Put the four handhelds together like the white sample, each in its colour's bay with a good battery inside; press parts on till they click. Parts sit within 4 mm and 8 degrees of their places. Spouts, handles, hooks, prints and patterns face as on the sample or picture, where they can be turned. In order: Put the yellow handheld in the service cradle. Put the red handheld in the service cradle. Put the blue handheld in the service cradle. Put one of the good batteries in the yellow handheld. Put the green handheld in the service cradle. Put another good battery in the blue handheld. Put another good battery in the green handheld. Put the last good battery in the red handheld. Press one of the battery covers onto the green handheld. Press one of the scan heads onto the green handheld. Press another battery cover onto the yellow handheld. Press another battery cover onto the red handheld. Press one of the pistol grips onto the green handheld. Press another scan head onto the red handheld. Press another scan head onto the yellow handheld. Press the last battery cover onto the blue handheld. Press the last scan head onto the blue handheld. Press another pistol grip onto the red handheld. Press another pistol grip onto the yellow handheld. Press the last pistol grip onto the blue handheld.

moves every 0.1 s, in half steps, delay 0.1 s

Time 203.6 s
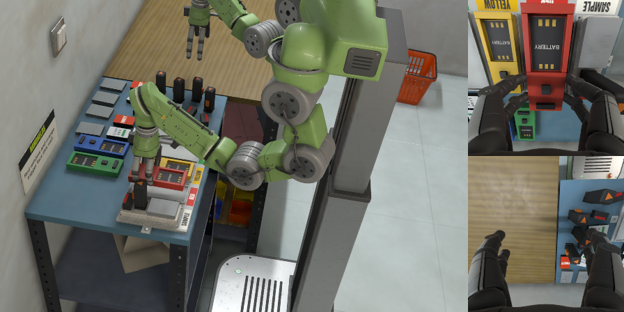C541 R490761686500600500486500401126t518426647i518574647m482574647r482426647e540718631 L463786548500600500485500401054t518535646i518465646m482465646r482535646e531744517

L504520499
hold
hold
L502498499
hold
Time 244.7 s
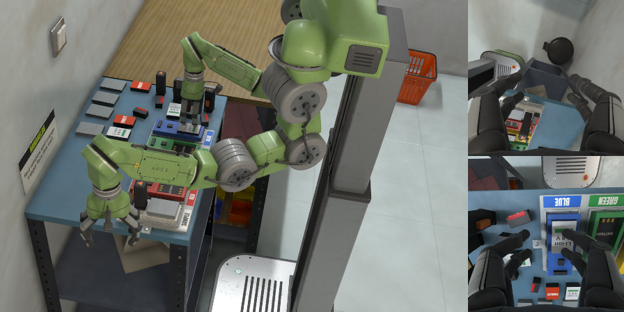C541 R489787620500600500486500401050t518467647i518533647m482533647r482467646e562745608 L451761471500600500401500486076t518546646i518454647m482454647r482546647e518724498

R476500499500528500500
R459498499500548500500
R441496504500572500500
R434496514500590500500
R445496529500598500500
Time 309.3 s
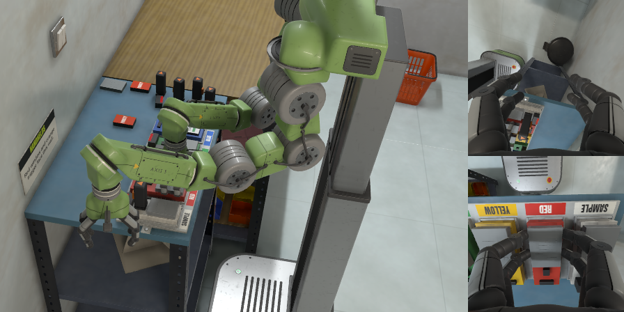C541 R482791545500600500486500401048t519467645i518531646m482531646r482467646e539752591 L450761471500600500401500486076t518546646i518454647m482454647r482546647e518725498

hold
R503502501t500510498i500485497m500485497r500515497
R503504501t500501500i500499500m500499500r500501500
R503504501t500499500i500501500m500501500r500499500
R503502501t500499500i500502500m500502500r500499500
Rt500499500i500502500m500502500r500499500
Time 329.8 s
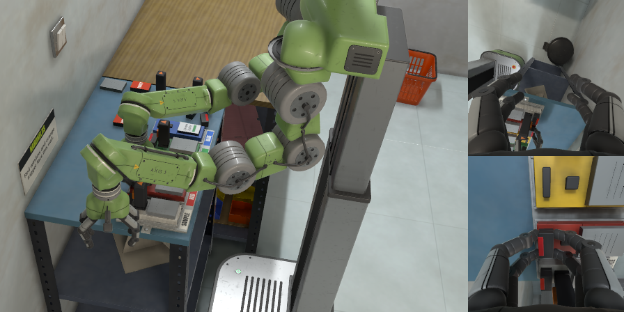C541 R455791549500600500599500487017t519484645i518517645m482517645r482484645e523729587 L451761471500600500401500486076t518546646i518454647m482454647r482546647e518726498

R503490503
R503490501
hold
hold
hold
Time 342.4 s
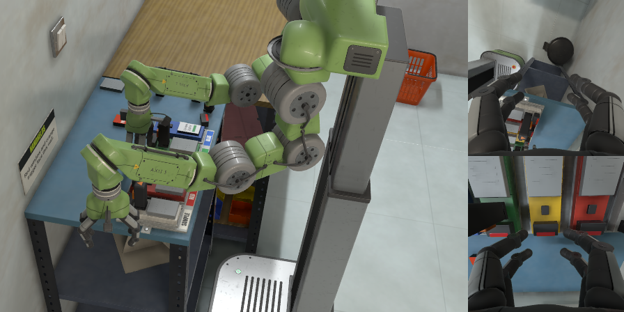C541 R454778572500600499486499401054t519465646i518535647m482533647r482467646e525733596 L451761471500600500401500486076t518546646i518454647m482454647r482546647e518726498

R503396501
R503412501
R503434501
R503462501
R501480502
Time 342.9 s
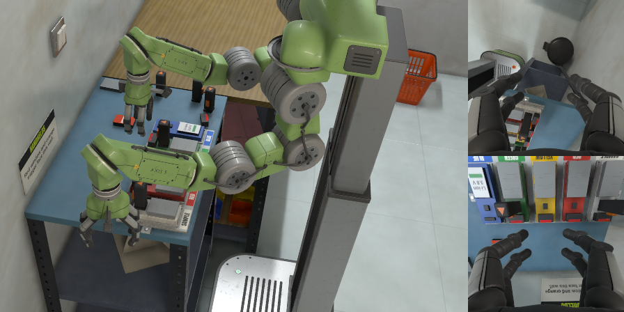C541 R454756572500600499486499401054t519465646i518535647m482535647r482466647e523720595 L451761471500600500401500486076t518546646i518454647m482454647r482546647e518726498

hold
hold
hold
B500496500
B500485500
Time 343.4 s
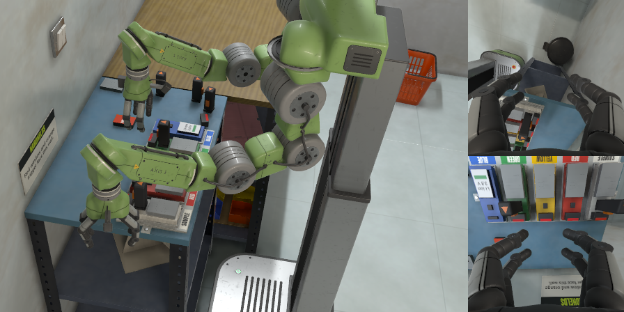C541 R454755572500600500486500401054t519465646i518535647m482535647r482466647e523719596 L450761471500600500401500486076t518546646i518454647m482454647r482546647e518726499

R504498505 B500470500
B500457500
B500447499
B500443499
B501445499
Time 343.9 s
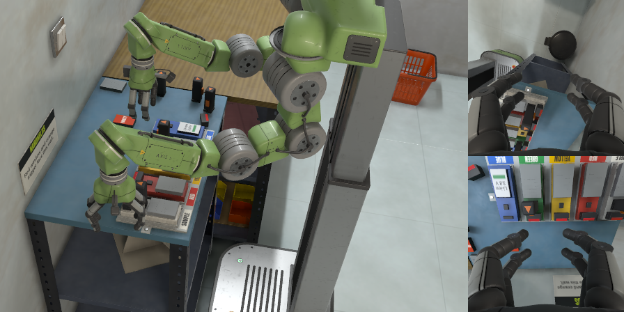C541 R457755591500600500486500401054t519465646i518535647m482535647r482466647e526719618 L453761491500600500401500486076t518546646i518454647m482454647r482546647e521726521

B501453499
B500466499
B500481500
hold
hold
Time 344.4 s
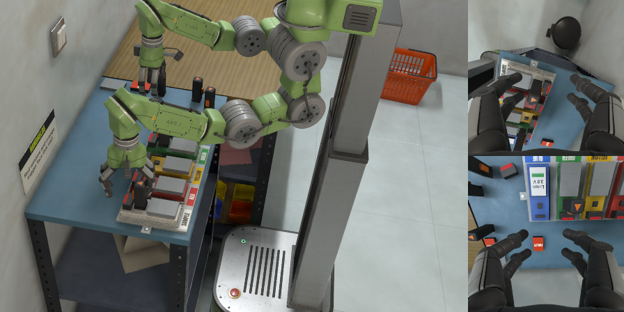C541 R460755611500600499486499401054t519465646i518535647m482535647r482466647e528719633 L455761511500600500401500487076t518546646i518454647m482454647r482546647e522726536

hold
hold
hold
hold
B500500500
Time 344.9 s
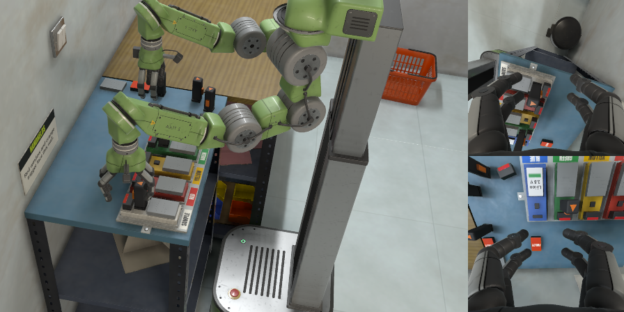C541 R459755609500600500486500401054t519465646i518535647m482535647r482466647e528719633 L455761509500600500401500486076t518546646i518454647m482454647r482546647e522726536

hold
hold
hold
hold
R501500508t500497500i500504500m500504500r500496500 L504498500
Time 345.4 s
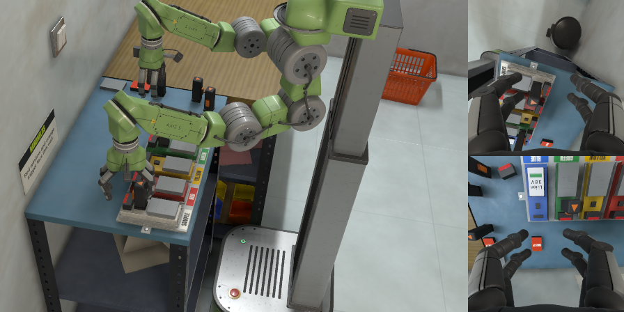C541 R459755609500600500486500401054t519465646i518535647m482535647r482466647e528719633 L455761508500600500401500486076t518546646i518454647m482454647r482546647e522726536

R495504515 L509496494500496500500
R484512530r500496500e491498510 L519498477500492500500e509492494
R474522547500502500500 L528498458500486500500e513488490
R459534568 L540498434498480501500e517488484
R448544586 L551498419498474501500e517494478
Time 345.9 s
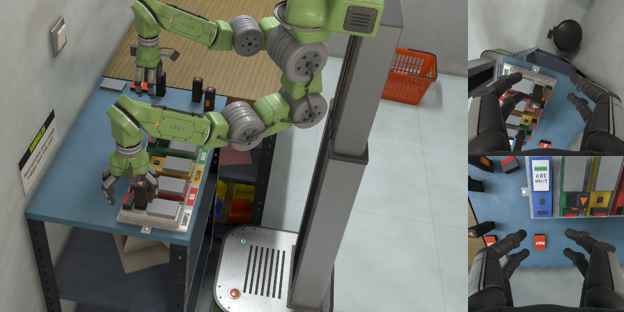C541 R455758617501600499485500401060t519462646i518538647m482538647r482462647e525720636 L459761502500600501402500479076t518546646i518454647m482454647r482546647e525724534

R440546597501502502500e477516518 L557496410500470500500e515498472
R438548603501504502500e460492535 L555496413499472498500
R436548603e453486538 L546496427497476499500
R436550603501502502500 L537498446497482499500
R437552605501502502500 L523500467500490500500
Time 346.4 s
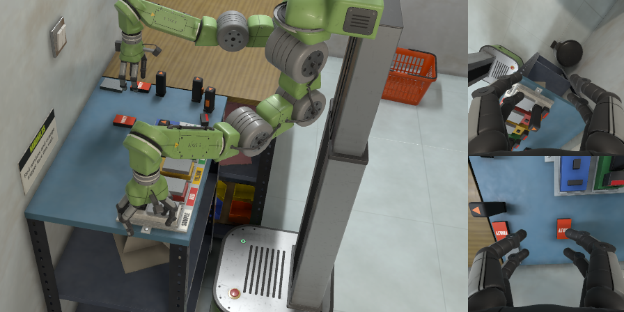C541 R438771641501600499483500401060t519462646i518539647m482538647r482462647e513720645 L472761481500600500410500457076t518546646i518454647m482454647r482546647e528724527

R436550603501504502500 L511496485500494500500
R439552600 L505498496
R444552592501502504500
R456548574501502504500
R472540552
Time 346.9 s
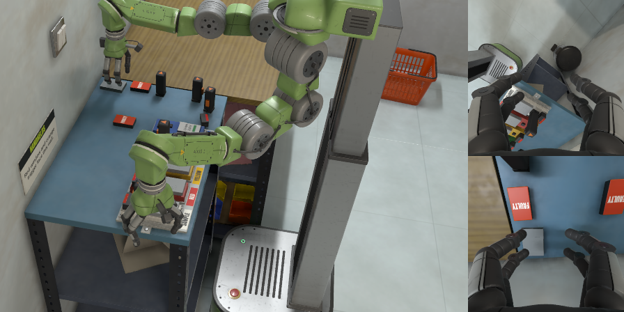C541 R422785666502600500481500402060t519462646i518539647m482538647r482462647e497715656 L474761477500600500412500453076t518546646i518454647m482454647r482546647e528723526

R485526528
R496516510
R501506502
hold
hold
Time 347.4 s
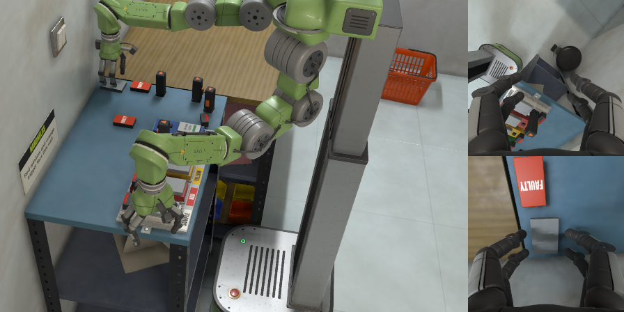C541 R419791672501600500481500402060t519462646i518539647m482538647r482462647e494714658 L474761477500600500412500453076t518546646i518454647m482454647r482546647e528723526

hold
R501504502
R499512503
R501522502
R501532504
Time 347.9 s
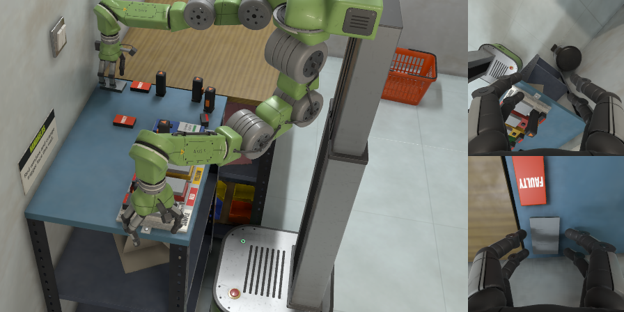C541 R418794672500600500481500402060t519462646i518539647m482538647r482462647e492713659 L474761477500600500412500453076t518546646i518454647m482454647r482546647e528723526

R503530503
R503518501499502503500
hold
hold
hold
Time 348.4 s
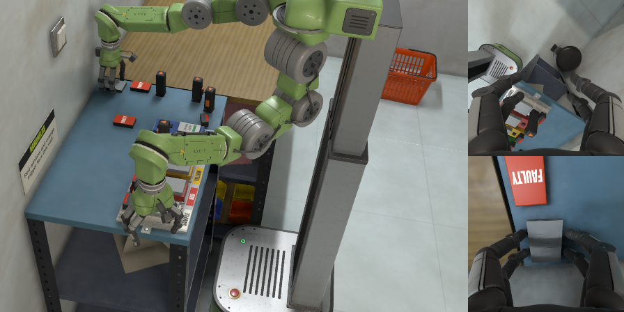C541 R418798672500600500480500402060t519462646i518539647m482538647r482462647e491713659 L474761477500600500412500453076t518546646i518454647m482454647r482546647e528723526

hold
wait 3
R506500500t500506500i500494500m500494500r500506500
Rt500511500i500489500m500489500r500511500
R504500500t500505499i500492499m500492499r500508499
Rt500511497i500482496m500483496r500517496
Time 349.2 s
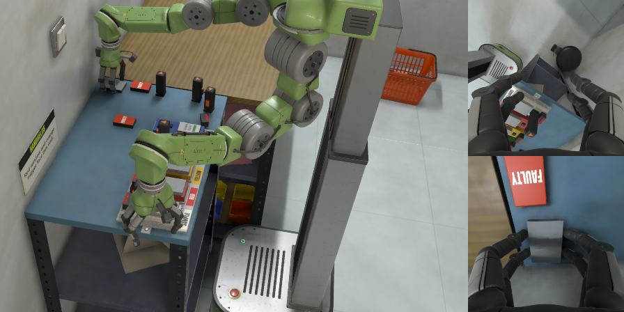C541 R418799672500600500480500402050t519467647i518534647m482534647r482467647e492714659 L474761477500600500412500453076t518546646i518454647m482454647r482546647e528723526

Rt500519494i500471491m500472491r500528491
Rt500521494i500470490m500471490r500530490
Ri500471491m500471491r500529491
hold
R506492500
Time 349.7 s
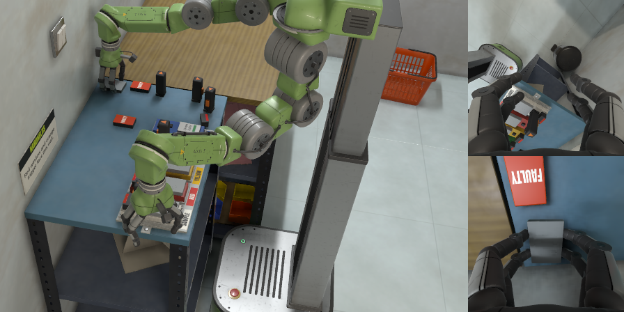C541 R418799672500600500480500402048t519468646i518532646m482532646r482468646e491714659 L474761477500600500412500453076t518546646i518454647m482454647r482546647e528723526

R506484500
R512464493
R524446484500498500500
R549440461
R573444440
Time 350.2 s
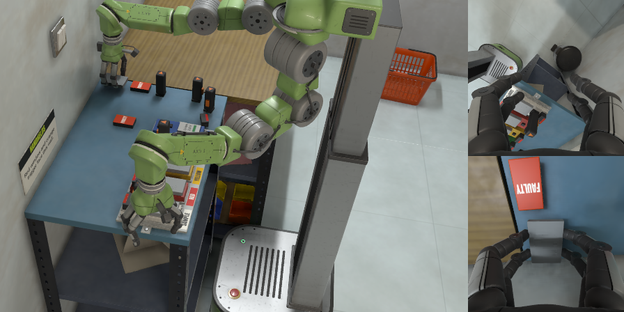C541 R422789668499600500481500402048t519468646i518532646m482532646r482468646e500720656 L474761477500600500412500453076t518546646i518454647m482454647r482546647e528723526

R593458421499498498500
R603474413
R606486410501498497500
R606492410501498497500
R605496408
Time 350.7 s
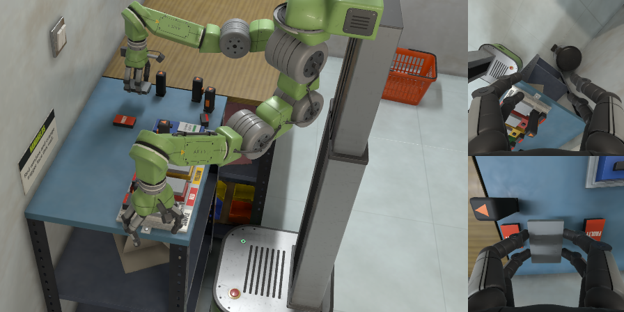C541 R448782646498600501482500402048t519468646i518532646m482532646r482468646e525731646 L474761477500600500412500453076t518546646i518454647m482454647r482546647e528723526

R605498408499498496500
R606498410e587512480
R606498410499498496500e583510486
R604502411499496498500e579510492
R597506415e568512498
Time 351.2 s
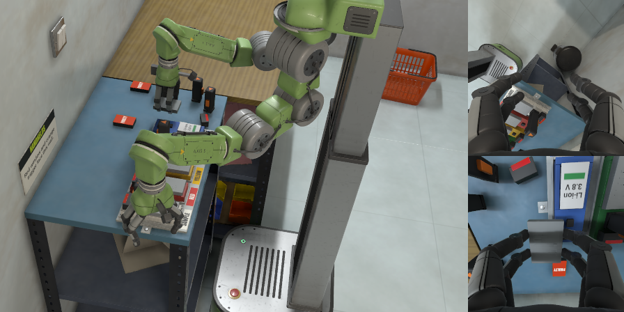C541 R475781622499600501484501401048t519468646i518532646m482532646r482468646e548736641 L474761477500600500412500453076t518546646i518454647m482454647r482546647e528723526

R583512432e553512502
R562518449e536514503
R536518471e519510503
R516512487
hold
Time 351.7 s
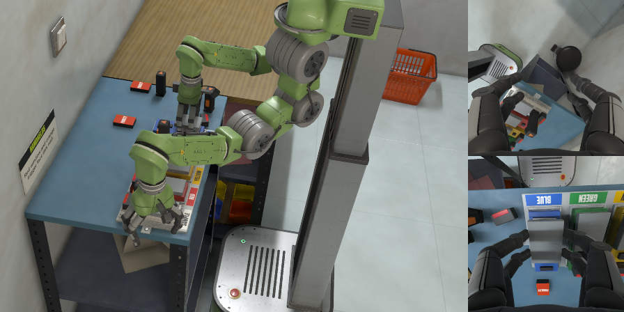C541 R488785611499600501485501401048t519468646i518532646m482532646r482468646e557738642 L474761477500600500412500453076t518546646i518454647m482454647r482546647e528723526

R504502500
hold
hold
hold
hold
R499500503
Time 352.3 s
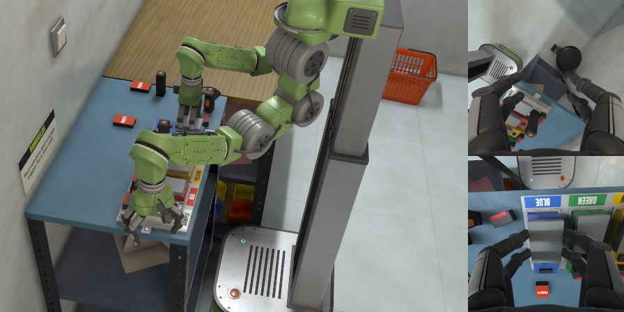C541 R488785610500600500485500401048t519468646i518532646m482532646r482468646e557738642 L474761477500600500412500453076t518546646i518454647m482454647r482546647e528723526

hold
hold
hold
R504506505498498501500
R502514506
R502518506500498500500
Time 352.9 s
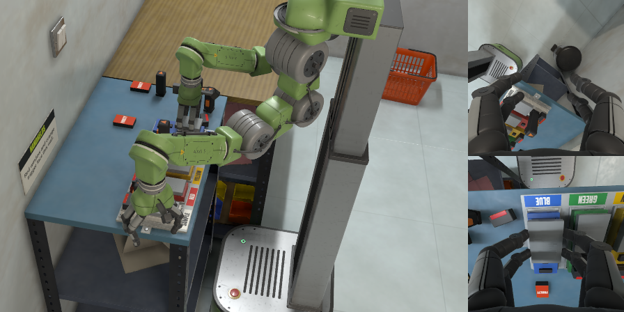C541 R488786611500600500486500401048t519468646i518532646m482532646r482468646e557739642 L474761477500600500412500453076t518546646i518454647m482454647r482546647e528723526

R501514502
R503512501
R503510501
R503512501
R503514501
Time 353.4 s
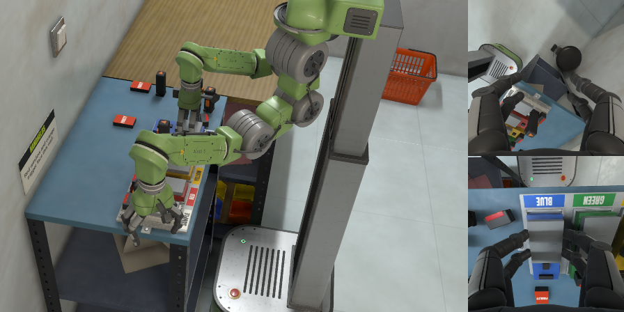C541 R488790611500600500486500401048t519468646i518532646m482532646r482468646e558741642 L474761477500600500412500453076t518546646i518454647m482454647r482546647e528723526

R503516501
R505522502
R505528502
R505534502
hold
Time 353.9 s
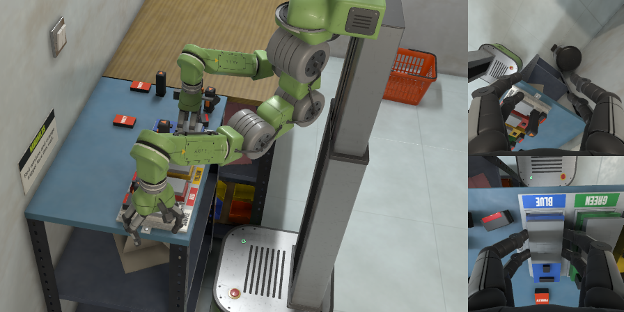C541 R488792611499600500486500401047t519468646i518532645m482531645r482467646e558742642 L475761477500600500412500453076t518546646i518454647m482454647r482546647e528723526

R504530505
R503518503
R501508504
R501506502
hold
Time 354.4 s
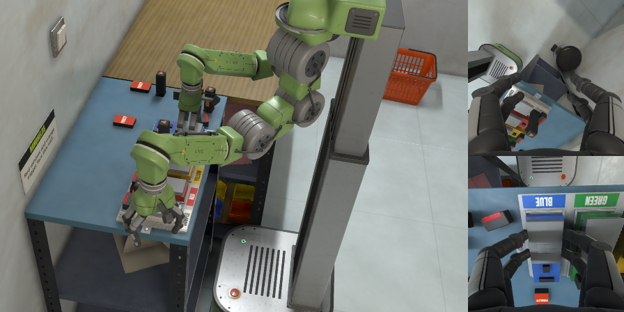C541 R488791611500600500486500401048t519468646i518532645m482531645r482467646e558741642 L474761477500600500412500453076t518546646i518454647m482454647r482546647e528723526

hold
R501498502
R501492502
R501492502
hold
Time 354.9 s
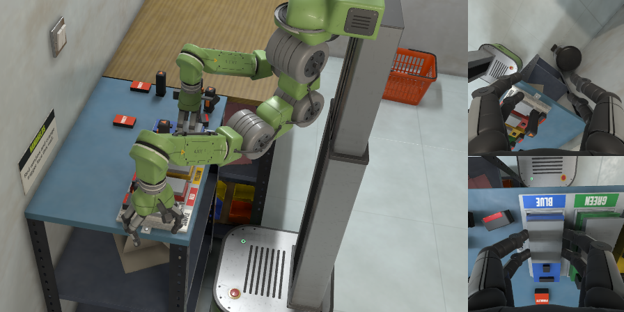C541 R488791611500600500486500401048t519468646i518532646m482531646r482467646e558741642 L474761477500600500412500453076t518546646i518454647m482454647r482546647e528723526

hold
hold
hold
hold
R503502501t500510498i500485497m500485497r500515497
R503506501t500499500i500499500m500499500r500501500
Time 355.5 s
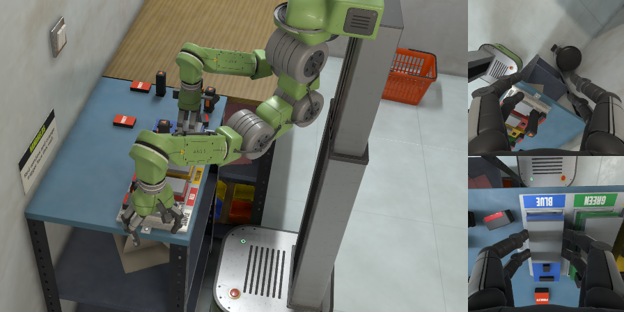C541 R488790611500600500486500401048t519468646i518532646m482532646r482467646e558741642 L474761477500600500412500453076t518546646i518454647m482454647r482546647e528723526

Ri500501500m500501500r500499500
Rt500499500i500501500m500502500r500499500
Rt500499500i500502500m500502500r500499500
Rt500498500i500502500m500502500r500498500
R501496502t500496500i500504500m500503500r500496500
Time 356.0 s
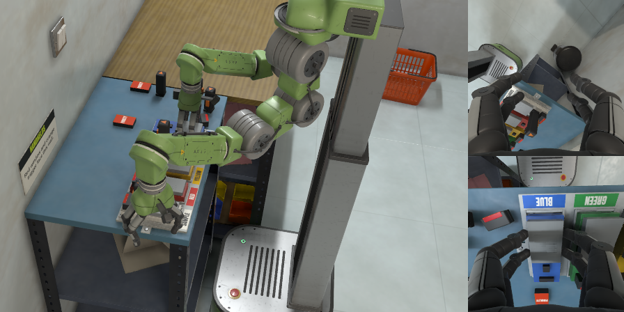C541 R488791611500600500486500401053t519465646i518534646m482534646r482465646e558741642 L474761477500600500412500453076t518546646i518454647m482454647r482546647e528723526

R503488503500502500500t500497500i500503500r500497500
R507474506500508500500i500503500m500503500
R510464513500520500500
R517466526500544500500m500502500
R523476540500568500500t500499501
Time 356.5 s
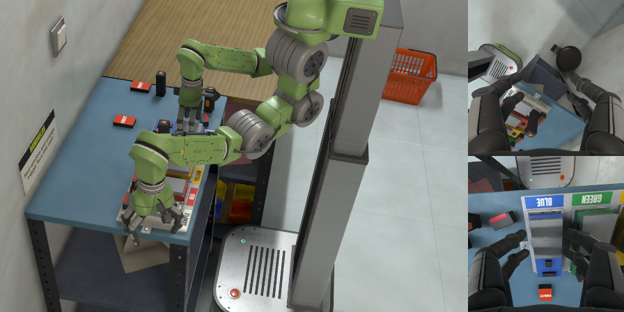C541 R489786613500600500476500403060t519462646i518538646m482538646r482462646e559739643 L474761477500600500412500453076t518546646i518454647m482454647r482546647e528723526

R529492551500586500500m500501501
R532502554499596498500
R535508555499598498500e540512514
R534512553500594500500e541510511
R526520543502578499500
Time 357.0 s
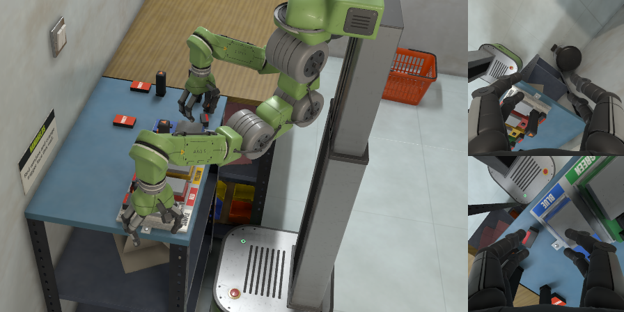C541 R497785626500600499413499450061t519461647i518538646m482539647r482462646e570743647 L474761477500600500412500453076t518546646i518454647m482454647r482546647e528723526

R519524531502556499500
R511520517500532500500
R507514508500514500500
R503506503
hold
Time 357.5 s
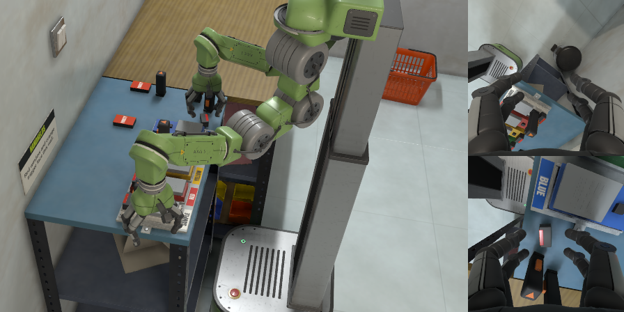C541 R500789631500600500401500485061t519461647i518538646m482539647r482462646e573746647 L474761477500600500412500453076t518546646i518454647m482454647r482546647e528723526

hold
R503504501500498500500t499506500i500495501m500494500r500505501
R503508501t499511500i500489501m500489500r500511501
R501510502t500512500i500488501m500488500r500512501
R501508502i500492500m500492500r500508500
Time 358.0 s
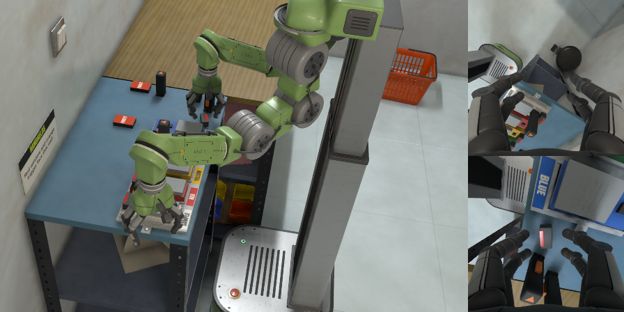C541 R500791631500600500401500484043t518471647i518530647m482530647r482470647e573746647 L474761477500600500412500453076t518546646i518454647m482454647r482546647e528723526

R501508504t500507499i500491498m500490498r500509498
R503508503t500502500i500497500m500497500r500503500
R503508501t500504499i500494499m500494499r500506499
R503510501t500511496i500485495m500485495r500516495
R501516502t500503499i500496499m500496499r500504499
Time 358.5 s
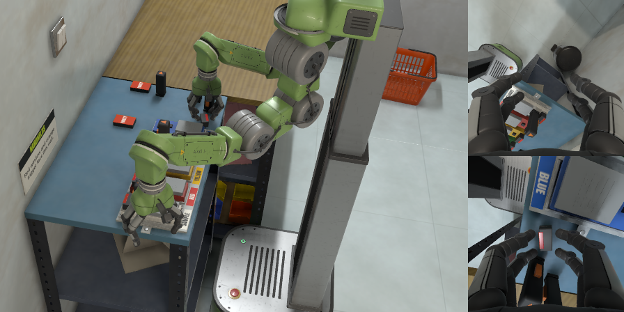C541 R500793631500600500401500484023t518480645i518519645m482519645r482481645e573747647 L474761477500600500412500453076t518546646i518454647m482454647r482546647e528723526

R501520502t500497501i500504501m500504501r500496501
R503520501r500490503
R504522500r500490505
R503522501r500488506
R503520501r500486508
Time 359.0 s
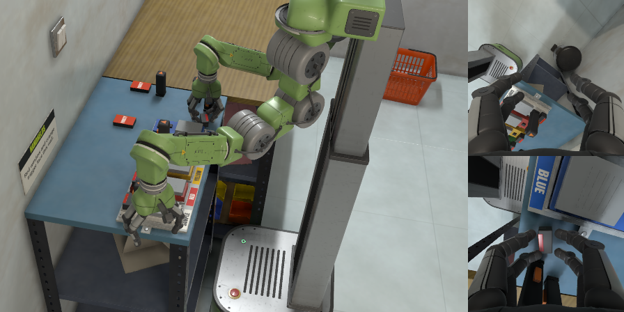C541 R500795631499600501401499484029t518477646i518522646m482522646r482485641e573748647 L475761477500600500412500453076t518546646i518454647m482454647r482546647e528723526

Rr500484508
R503520503497498499500r500483509
Rr500481509
Rr500480510
Rr500478509
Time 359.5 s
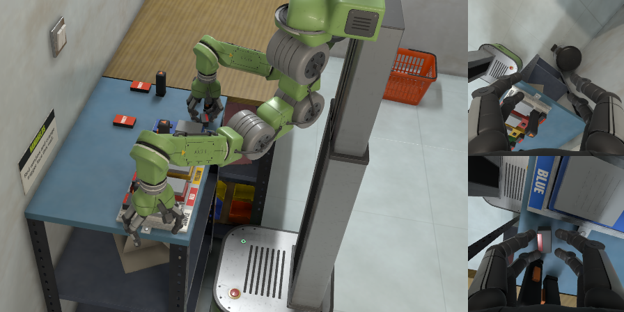C541 R499795631499600501401499483029t518477646i518522646m482522646r482483643e573748647 L474761477500600500412500453076t518546646i518454647m482454647r482546647e528724526

R505518502r500477509
R508512503
R499480503r500505498
R503468501r500513496
R503470501r500513496
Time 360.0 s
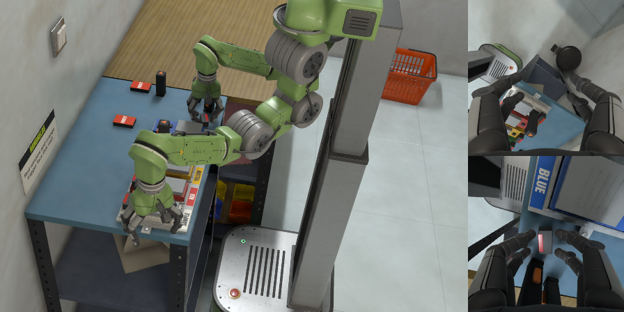C541 R499794632500600500401500483029t518477646i518523646m482523646r482470649e573748647 L474761477500600500412500453076t518546646i518454647m482454647r482546647e528723526

R504480500
R503492501r500503499
hold
hold
R501506502t500496501i500504501m500504501r500497500
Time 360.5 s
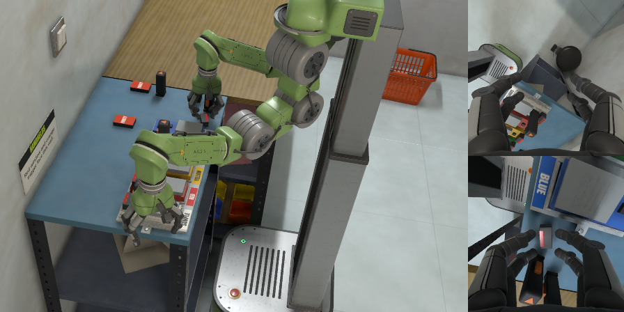C541 R500791632500600500401500483029t518477646i518523646m482523646r482477647e573747647 L474761477500600500412500453076t518546646i518454647m482454647r482546647e528723526

R503512501
R504514499t500497500
R504514499i500502500m500502500
R503516501
R501520502
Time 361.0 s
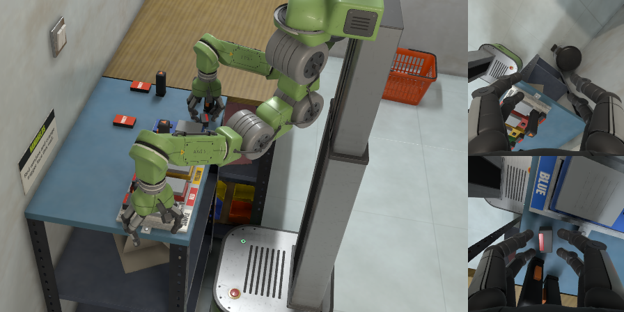C541 R500795631500600500401500483037t518473647i518527647m482527647r482474647e574748647 L474761477500600500412500453076t518546646i518454647m482454647r482546647e528723526

R501516502
R503512503
hold
R503502501
hold
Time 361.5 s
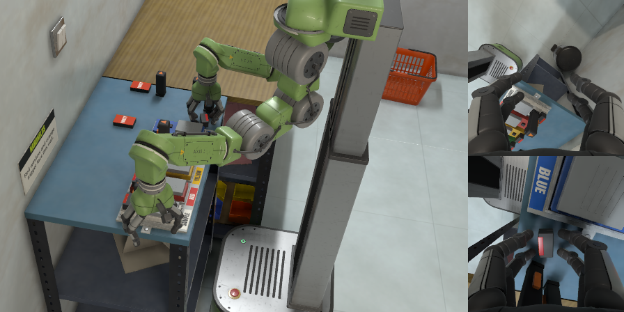C541 R500798631500600500401500483038t518473647i518527647m482527647r482474647e574749647 L474761477500600500412500453076t518546646i518454647m482454647r482546647e528723526

hold
Rt500503500i500497500m500497500r500504500
R503502501t500508500i500491500m500491500r500509500
Rt500512500i500488500m500487500r500513500
Rt500512500i500488500m500488500r500508500
R501500502t500505498i500491497m500491497r500509497
Rt500512494i500480491m500480491r500521490
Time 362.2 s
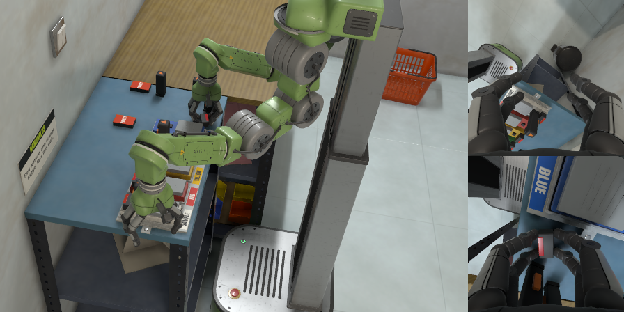C541 R500798631500600500401500483020t518483648i518519648m482518648r482482648e574749647 L474761477500600500412500453076t518546646i518454647m482454647r482546647e528723526

Rt500520489i500470483m500470483r500532482
Rt500521490i500470484m500469484r500532483
Rm500470484
R503496501
R503492501
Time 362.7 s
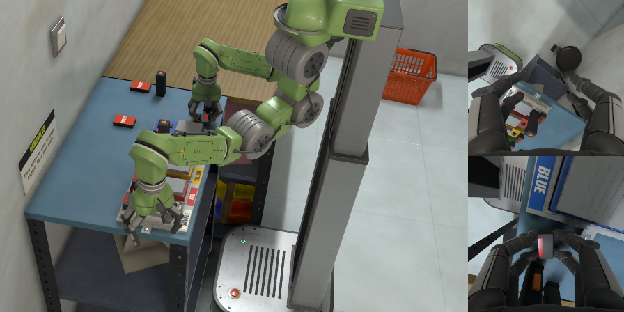C541 R500798631500600500401500483017t518483646i518517646m482517646r482483646e574749647 L474761477500600500412500453076t518546646i518454647m482454647r482546647e528723526

R503486501500498500500
R497470499500492500500
R492452497500480500500
R484444492500456500500
R473444487500432500500
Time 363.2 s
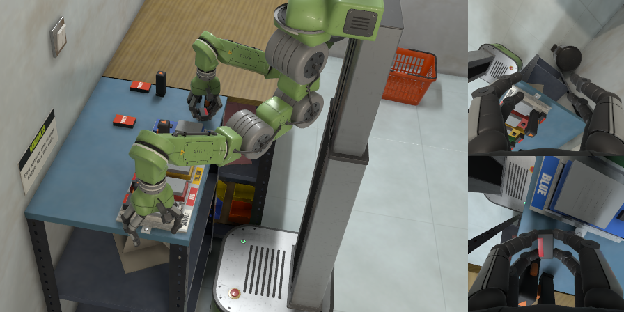C541 R498789630500600500405500468017t518483646i518517646m482517646r482483646e571746647 L474761477500600500412500453076t518546646i518454647m482454647r482546647e528723526

R465458484500412500500
R460474482500402500500
R457484479500398500500e457470489
R458490480500398500500
R458492480498396501500
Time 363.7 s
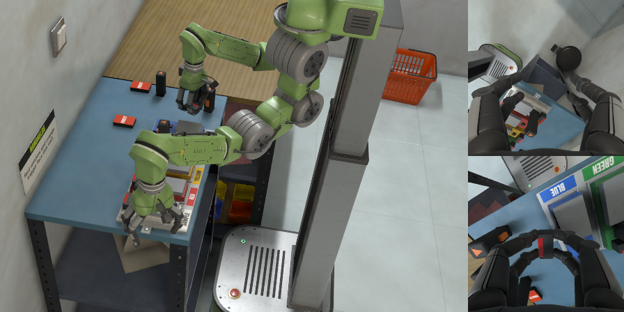C541 R487782625501600500462501407017t518483646i518517646m482517646r482483646e559737644 L474761477500600500412500453076t518546646i518454647m482454647r482546647e528723526

R458496480498396501500
R458494480499396503500
R459494480499398503500
R459494480499398503500
R458498482501398502500
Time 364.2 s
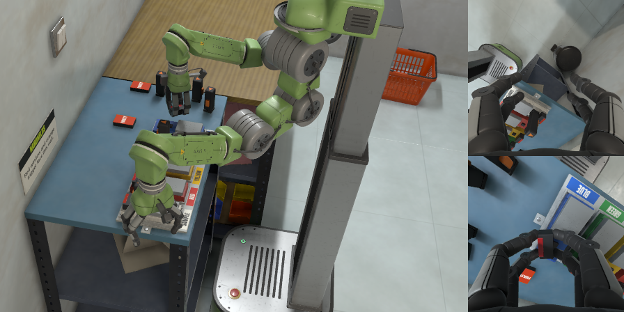C541 R476781619501600500552500415017t518483646i518517646m482517646r482483646e548732641 L474761477500600500412500453076t518546646i518454647m482454647r482546647e528723526

R458500482501398502500
R460502482498400501500
R467508483498416501500
R474514489499434503500
R487514494499460503500
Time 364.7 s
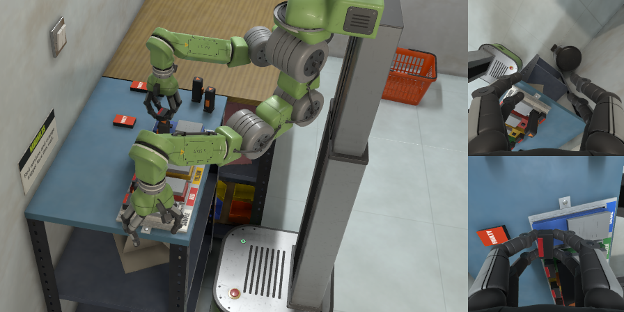C541 R465783615500600500598500478017t518483646i518517646m482517646r482483646e539729637 L474761477500600500412500453076t518546646i518454647m482454647r482546647e528723526

R497510499498482501500
R500504500
R501500502501500502500
hold
hold
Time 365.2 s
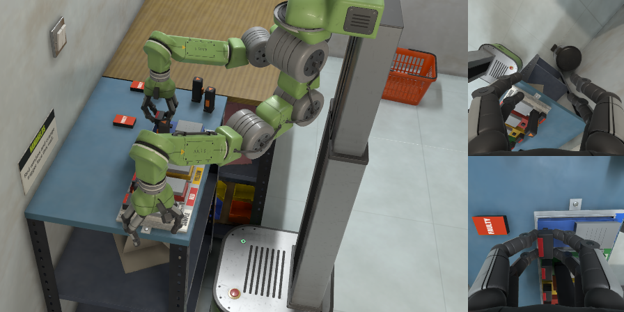C541 R465785614500600500599500486017t518483646i518517646m482517646r482483646e538729637 L474761477500600500412500453076t518546646i518454647m482454647r482546647e528723526

R501506504t500523489i500467482m500467482r500534481
R500514504t500525487i500465479m500464479r500537478
R501516504i500464479
R501514502m500464478
R503512501
